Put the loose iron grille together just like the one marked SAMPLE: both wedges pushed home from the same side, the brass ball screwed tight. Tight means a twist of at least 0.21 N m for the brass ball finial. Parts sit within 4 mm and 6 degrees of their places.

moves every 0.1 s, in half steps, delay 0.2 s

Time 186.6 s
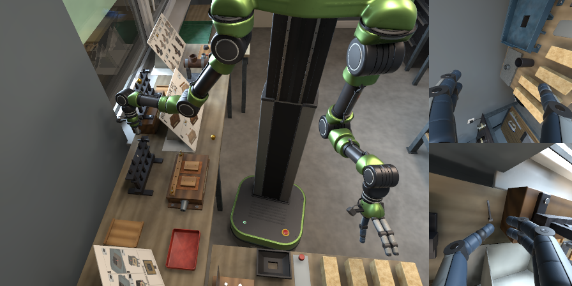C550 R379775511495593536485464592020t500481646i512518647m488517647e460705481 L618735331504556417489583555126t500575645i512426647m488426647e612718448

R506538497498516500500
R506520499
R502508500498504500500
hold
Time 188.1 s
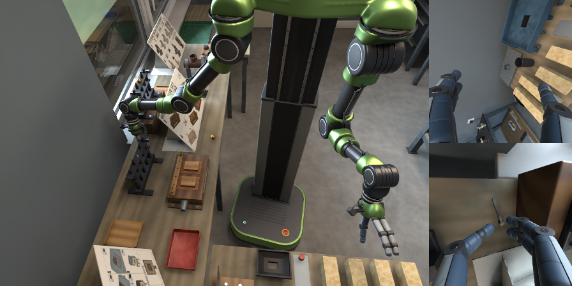C550 R380788510505595532503468595020t500481646i512518647m488517647e456701483 L618735331504556417489583555126t500575645i512426647m488426647e612718448

R507536511
R508540515
R506538513
R503528512
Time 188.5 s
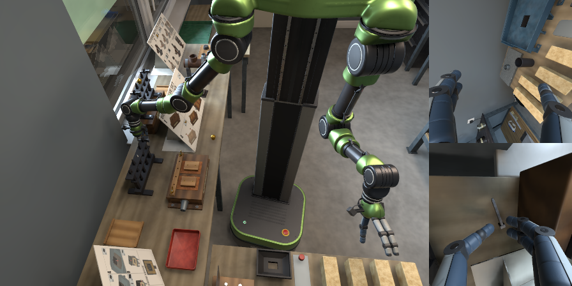C550 R381793511504595532504468595020t500481646i512518647m488517647e455700484 L618735331504556417489583555126t500575645i512426647m488426647e612718448

R505518508
hold
hold
hold
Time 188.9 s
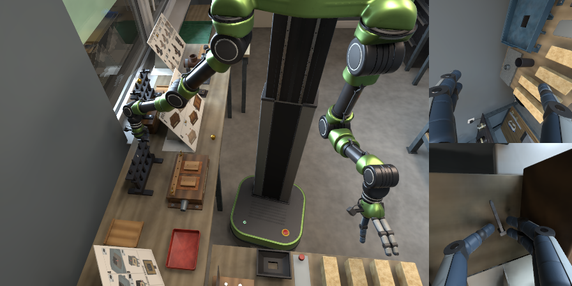C550 R381798513504595532504468595019t500481645i512518647m488517647e450696487 L618735331504556417489583555126t500575645i512426647m488426647e612718448

hold
hold
R504506502t500503501i500495500m500495500
R504508504t500504501i500494500m500494500
R504508504m500494500
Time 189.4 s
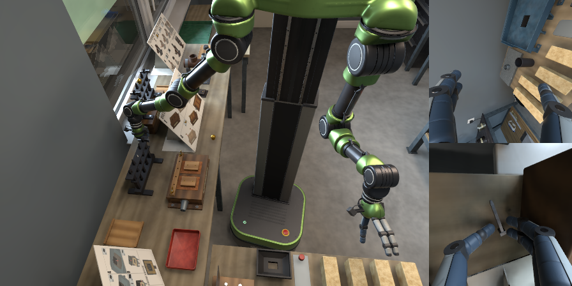C550 R381798513504595532504468595019t500482645i512518647m488518647e450696487 L618735331504556417489583555126t500575645i512426647m488426647e612718449

R504508504t500504501i500494500m500494500
R504508504t500503501i500494500m500493500
R504508504t500498501i500494500m500496500
Rt500503499i500494498m500493497
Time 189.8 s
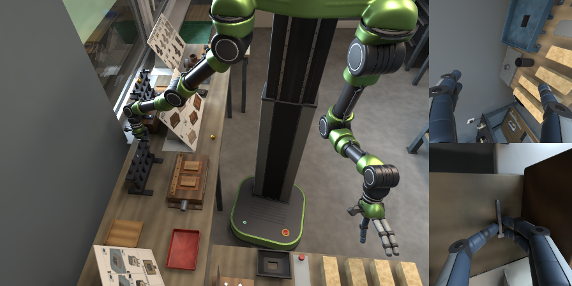C550 R381799513504595532504468595005t500489645i512511647m488512648e449695487 L618735331504556417489583555126t500575645i512426647m488426647e612718449

Rt500515492i500485492m500484492
R504504502t500526484i500477486m500476486
R504498500t500529481i500475485m500474485
R504488498t500528482i500476486
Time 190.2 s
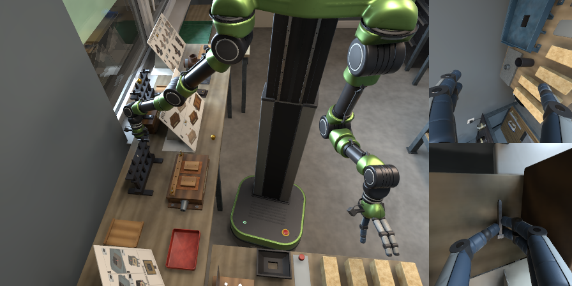C550 R381799513504595532504468595001t500491644i512509647m488509647e448694488 L618735331504556417489583555126t500575645i512426647m488426647e612718449

R503478494t500527483
R503462490m500474485
R500448486
R498432484502502502500
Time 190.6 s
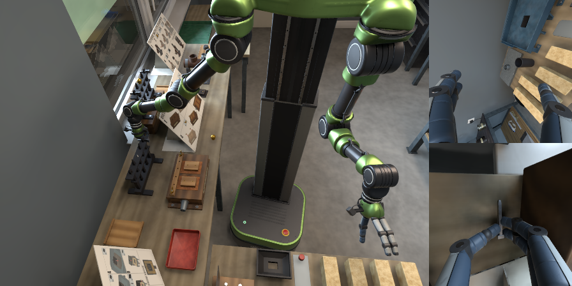C550 R381797513504595532504468595000t500492643i512508646m488509647e451697487 L618734331504556417489583555126t500575645i512426647m488426647e612718448

R494416485503502506500
R491394491502502518500
R490374497501500530500
R497360492499498542500
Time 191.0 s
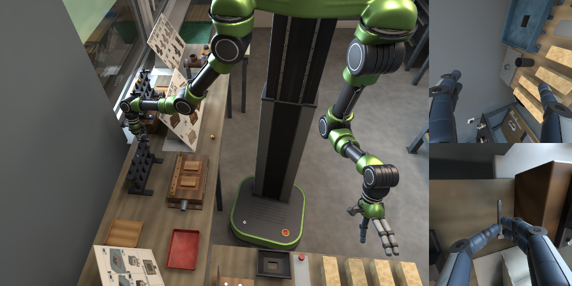C550 R380785510502594533505467594000t500492643i512508646m488509647e458703483 L618735331504556417489583555126t500575645i512426647m488426647e612718448

R506354479494494553500
R519358458490490559500
R531366434486488560500
R541382411486488554500
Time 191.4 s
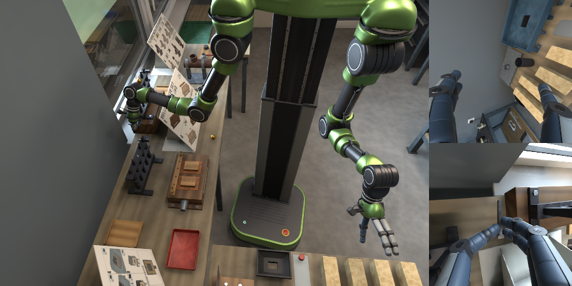C550 R379761508476592531512472595000t500492643i512508646m488509647e473711479 L618735331504556417489583555126t500575645i512426647m488426647e612718448

R545400392483490546500
R547422376483492532500
R548440366482494518500
R547460358484496500500
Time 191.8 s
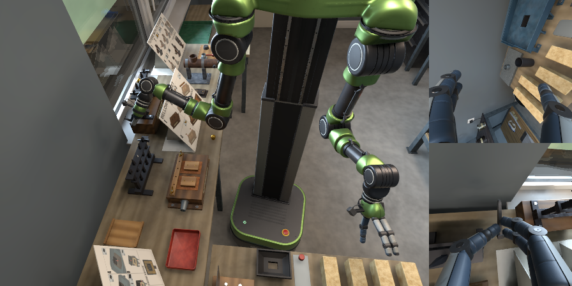C550 R385740491447582520512484598000t500492643i512508646m488509647e492717472 L618735331504556417489583555126t500575645i512426647m488426647e612718449

R548476354484498484500
R548492352486500467500
R546506352489502455500
R545520356492504449500
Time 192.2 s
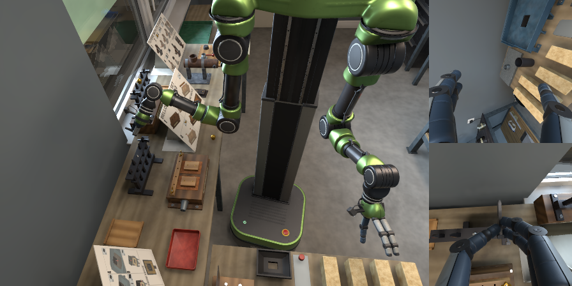C550 R394734466448585512511493599000t500492643i512508646m488509647e503719467 L618735331504556417489583555126t500575645i512426647m488426647e612718448

R543536362494506444500
R539550379494506448500t500526484m500473484
R533560398495504452500
R529566420496504460500
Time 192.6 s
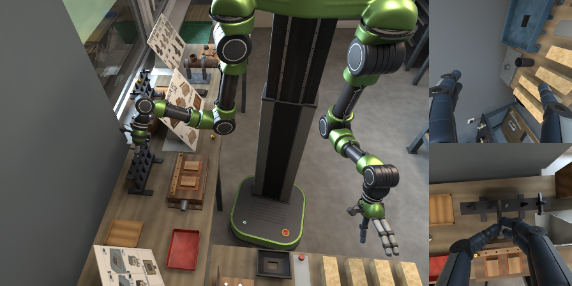C550 R402738441476597509512493599000t500492643i512508646m488509647e497718465 L618735331504556417489583555126t500575645i512426647m488426647e612718448

R523564439497502468500
R518550460498502480500
R513534474498502486500
R507516487
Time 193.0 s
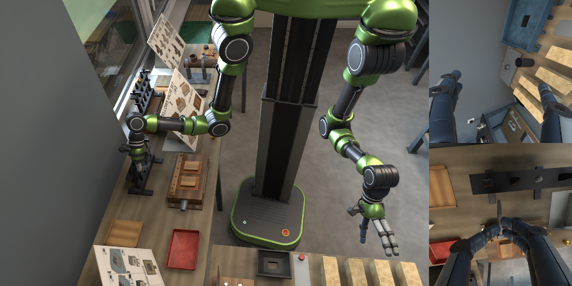C550 R408750427500600508512492599000t500492643i512508646m488509647e490717461 L618735331504556417489583555126t500575645i512426647m488426647e612718449

hold
R502500500
hold
hold
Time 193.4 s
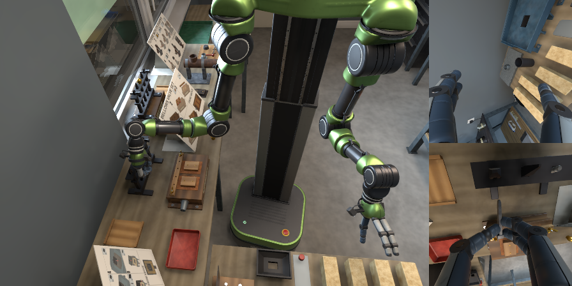C550 R409753424504600508513492599000t500492643i512508646m488509647e489717461 L618735331504556417489583555126t500575645i512426647m488426647e612718449

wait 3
R500498502
hold
hold
R498500502506496499500
R492502501512494499500
R486504500522490496500
R482506500526488495500
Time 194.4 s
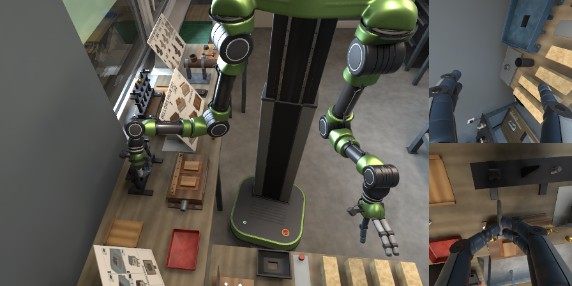C550 R408753425504599510511490599000t500492643i512508646m488509647e489717460 L618735331504556417489583555126t500575645i512426647m488426647e612718449

R482506500526488495500
R486504502520490498500
R494500501512494499500
hold
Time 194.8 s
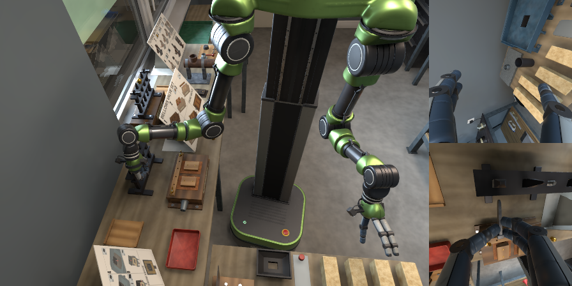C550 R405755424506597524504475597000t500492643i512508646m488509647e482715457 L618735331504556417489583555126t500575645i512426647m488426647e612718448

R502498502
hold
hold
R500498502t500526485i500476486
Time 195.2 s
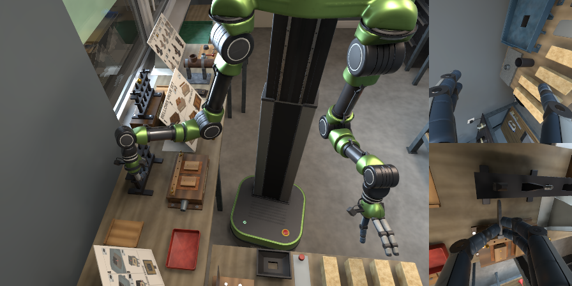C550 R404755425506596528502472596000t500492643i512508646m488509647e481714456 L618735331504556417489583555126t500575645i512426647m488426647e612718449

R498498502
R496498504
R494498505
R490498505498500500500
R489496505
